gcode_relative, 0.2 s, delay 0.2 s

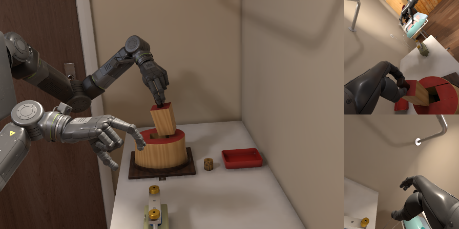R 484 -122 281, 64 0 -77, 77 0 64, 70, tips 15 4 125, 23 89 126, 6 89 125, -10 40 66, -22 39 59. L 448 362 244, 31 -14 -94, -43 86 -26, 19, tips 12 -28 124, 19 -63 125, 4 -62 125, -10 -43 56, -22 -42 50. Base. Camera 743 -854 653, -19 92 -35, 98 18 -6

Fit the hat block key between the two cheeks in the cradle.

T1 G91 G1 X0.0 Y0.0 Z0.0 A0.0 B0.0 C0.0 S70.3
T2 G91 G1 X-3.2 Y-1.1 Z-1.3 A-0.2 B1.1 C0.0 S3.7
